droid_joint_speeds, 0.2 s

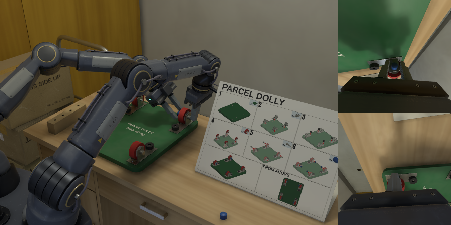R joints -8 55 -31 44 17 84 -103, 640 -242 816, 0 21 -98, -100 0 0, 0. L joints -15 67 27 50 -19 48 -64, 639 -169 810, 21 -59 -78, 97 0 26, 30. Torso joints 337. Base. Camera -411 -912 1550, 70 52 -50, 59 -81 -2

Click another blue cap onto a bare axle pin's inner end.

[0.02, -0.01, 0.00, -0.05, -0.01, 0.06, -0.01, 1.00, -0.01, -0.05, 0.01, 0.00, 0.01, 0.05, 0.01, 0.73, 0.000, 0.000, 0.000, 0.00]
